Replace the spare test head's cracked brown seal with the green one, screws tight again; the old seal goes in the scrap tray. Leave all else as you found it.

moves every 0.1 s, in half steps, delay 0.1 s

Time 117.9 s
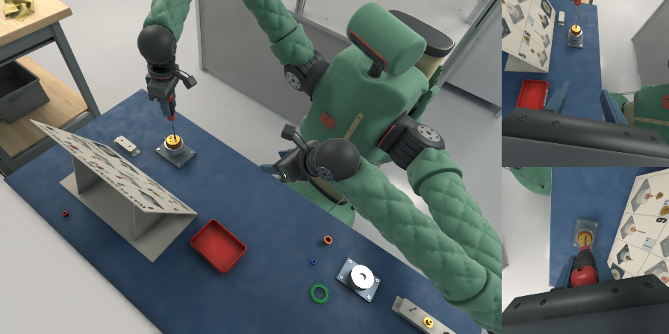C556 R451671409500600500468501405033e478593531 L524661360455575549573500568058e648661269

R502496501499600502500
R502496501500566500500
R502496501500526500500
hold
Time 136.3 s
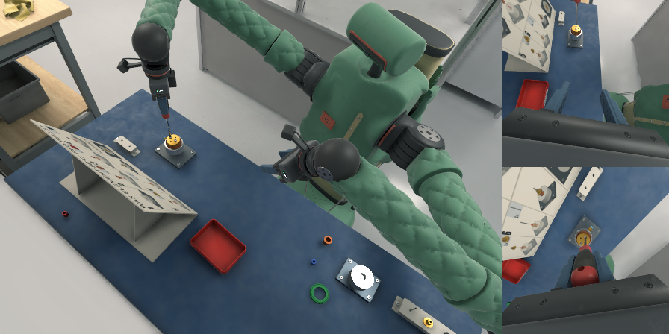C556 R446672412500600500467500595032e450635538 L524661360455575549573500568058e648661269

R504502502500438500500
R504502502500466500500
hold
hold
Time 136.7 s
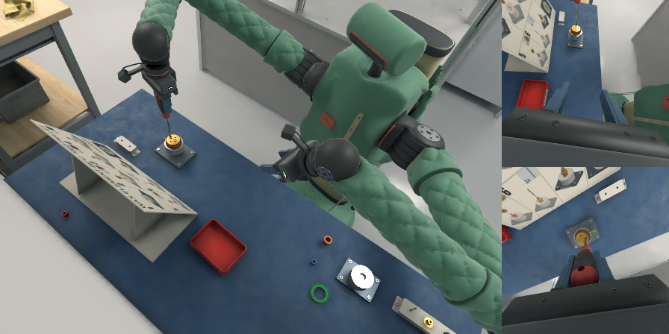C556 R446672412500600499435500576032e449637538 L524661360455575549573500568058e648661269

R501494498
R499488497503506499500
R501488498500544500500e499490486
R504492502499586502500e504486493
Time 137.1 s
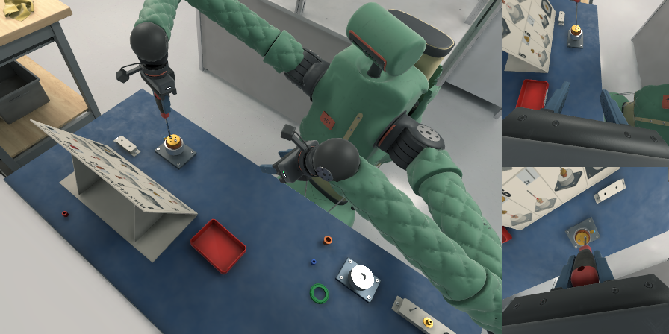C556 R446671412500600500439500579032e449637537 L523661360455575549573500568058e648661269

R503496504500606500500e506482494
R504494502500610500500
R504496502500608500500e508476490
R504496502502610501500
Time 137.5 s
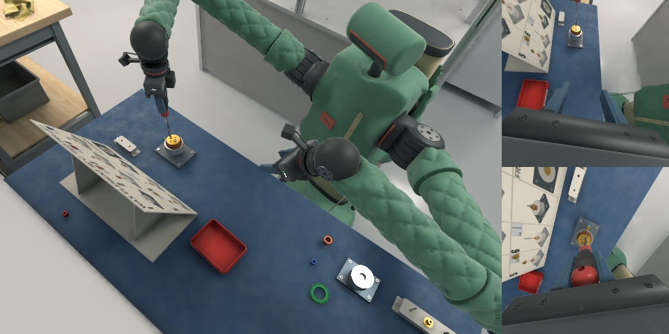C556 R446671413500600500511500599032e451633538 L524661361455575549573500568058e648661269

R504496502500612500500e509478491
R504494502500610500500
R504496502500610500500e509476491
R504496500500610500500
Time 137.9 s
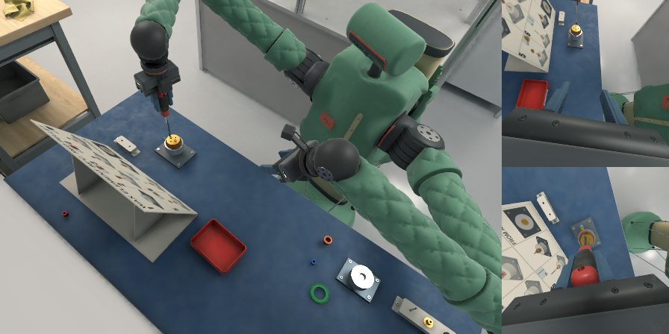C556 R446671413500600500581500559032e454628539 L524661360455575549573500568058e648661269

R506496501500610500500e510472490
R506496501500610500500
R504496500500610500500
R504496500500612500500e517466486
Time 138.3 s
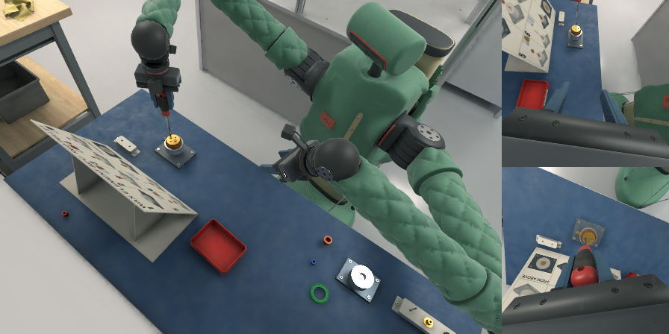C556 R446671413500600500598500482032e457622539 L524661360455575549573500568058e648661269

R505496498500610500500
R505496498500608500500e518464485
R504494497502610501500
R504496500502610501500e522458480
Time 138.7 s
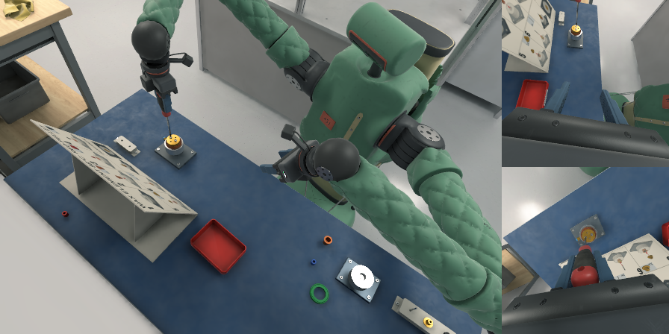C556 R447671413500600500554500416032e462615539 L524661360455575549573500568058e648661269

R505496498499612502500
R504496497499612502500
R503494499500610500500e530452475
R501496498500610500500
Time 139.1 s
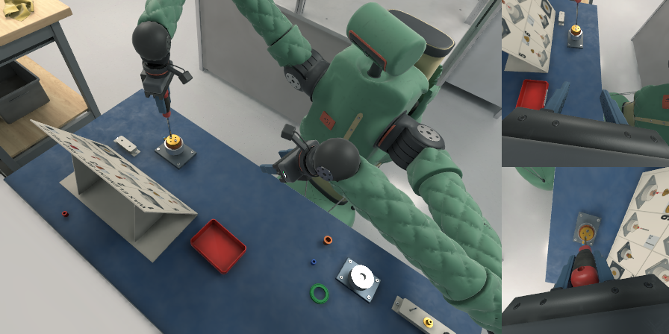C556 R447671412500600500475500403032e469605537 L524661360455575549573500568058e648661269

R501498498500610500500
R503496499499602502500
R502494501499564502500
R502494501500522500500
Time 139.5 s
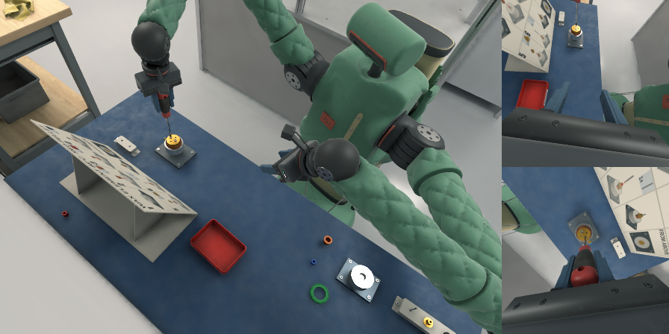C556 R447671412500600500415500447032e478594533 L524661360455575549573500568058e648661269

R502498501500504500500
R502498501
hold
hold
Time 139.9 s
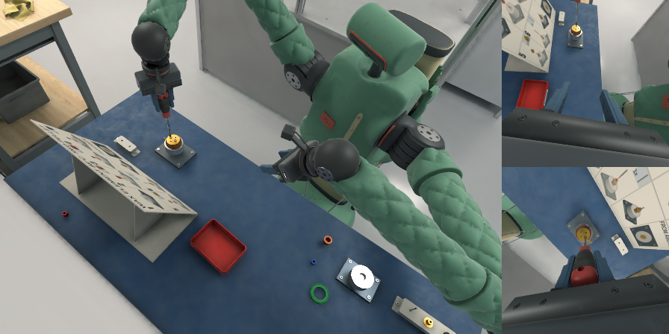C556 R446671412500600500413500451032e480592533 L524661360455575549573500568058e648661269

hold
R504500502e480514491
R503504499e472522493
R502506501e470524493
R502506501500494500500e472524493
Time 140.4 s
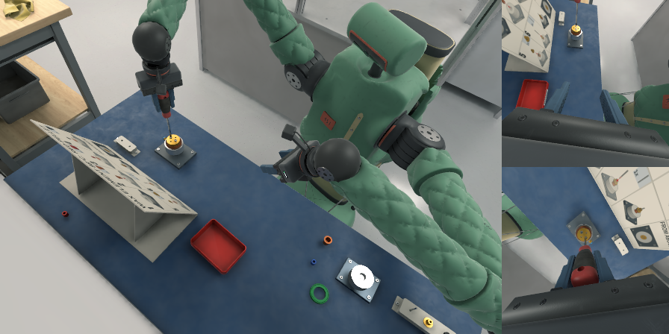C556 R447672412500600500413500451032e477594533 L524661360455575549573500568058e648661269

R504504502500468500500e467532498
R504500502501436498500
R504500502499410497500
R504500502499398497500
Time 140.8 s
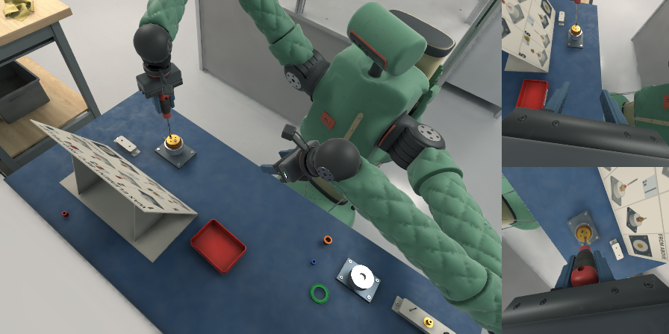C556 R447672412499600500427500432032e472600535 L524661360455575549573500568058e648661269

R503500504501392498500
R503500504500392500500e458552497
R504500502500394500500e469538494
R502500501501398498500
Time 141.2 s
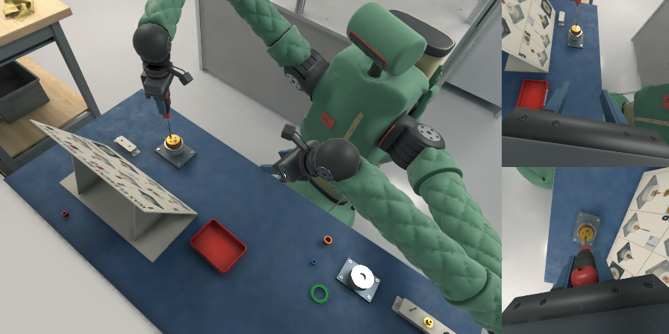C556 R447672412499600500496500400032e465610538 L524661360455575549573500568058e648661269

R502500501501396498500
R502500501501394498500
R502500501501394498500
R502500501500392500500
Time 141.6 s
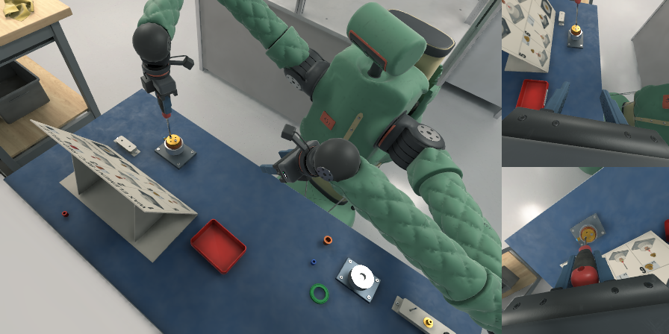C556 R447672412500600500566500425032e461617539 L524661360455575549573500568058e648661269

R502500501500390500500e474536490
R502500501500392500500
R501500498501390498500
R503500499500392500500e478528486
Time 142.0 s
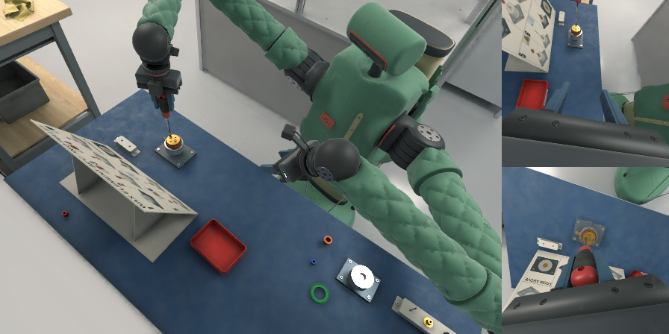C556 R446672413500600500600500496032e457623539 L524661360455575549573500568058e648661269

R503500499500390500500
R504500500498390499500e479530488
R504500500500392500500
R504500500500394500500e483526486
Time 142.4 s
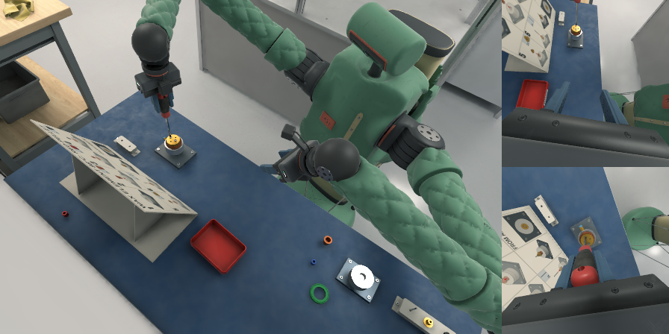C556 R446672412500600500572500569032e453629538 L524661360455575549573500568058e648661269

R503500499501392498500
R503500499501392498500
R504500500501390498500e483522486
R504500500500394500500
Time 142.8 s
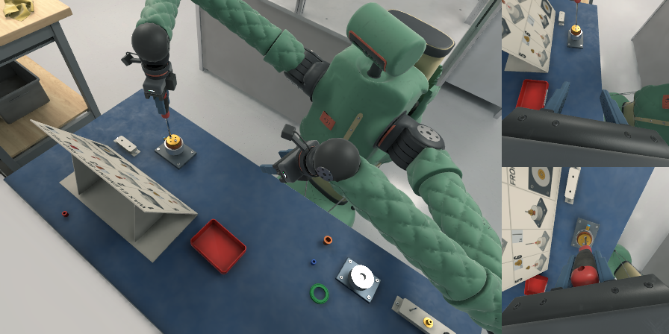C556 R446672412500600500501500600032e451634538 L524661360455575549573500568058e648661269

R504500502501410498500
R504500502501432498500
R504500500501462498500e490512485
R504500500502484501500
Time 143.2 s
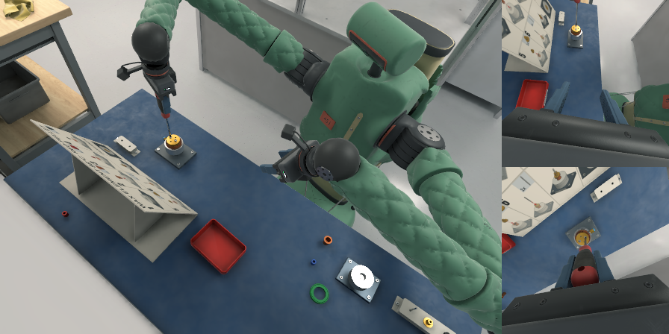C556 R446672412500600499440500580032e449637538 L524661360455575549573500568058e648661269

hold
hold
R502494501
R501488498500508500500
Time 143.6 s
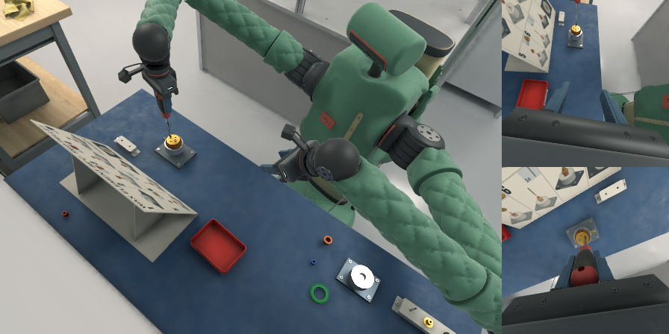C556 R446672412500600500434500575032e449638537 L524661360455575549573500568058e648661269

R501488498500546500500
R504492500500586500500
R504494500500604500500e505480491
R504496500500610500500
